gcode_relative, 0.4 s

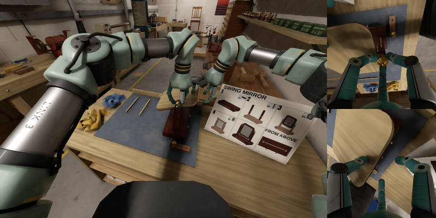R 616 -201 255, 9 30 -95, -25 -92 -31, 74, tips 0 -45 147, 38 22 146, -39 23 146. L 534 -72 270, -1 1 -100, -100 -9 1, 21, tips 0 20 146, 11 -10 145, -19 -6 146. Base. Head 0 41. Camera 113 -3 601, 75 0 -66, 0 -100 0

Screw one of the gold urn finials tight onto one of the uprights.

T1 G91 G1 X0.0 Y0.0 Z0.0 A0.0 B0.0 C0.0 S73.3
T2 G91 G1 X0.4 Y0.8 Z0.4 A0.1 B0.0 C-5.1 S6.1
T2 M100 (index) 0.5 2.1 -0.8
T2 M100 (middle) -0.3 -1.4 0.0
